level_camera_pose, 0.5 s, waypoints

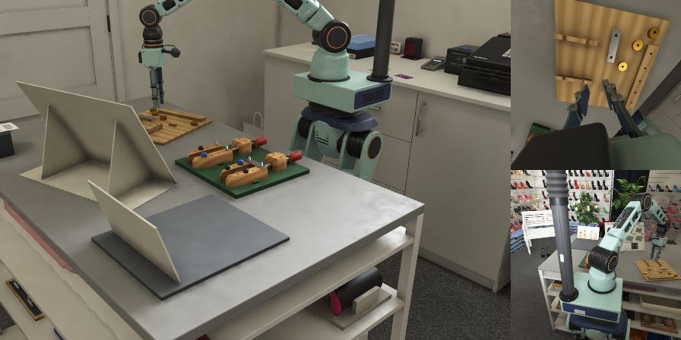R -330 528 1801, 2 100 0, 11 0 99, 33. Base. Camera 638, 0 40 92, 100 -1 0
R418632700502600500511500599033 B500500500

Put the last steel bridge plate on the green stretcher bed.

R403635718501600500551500586033
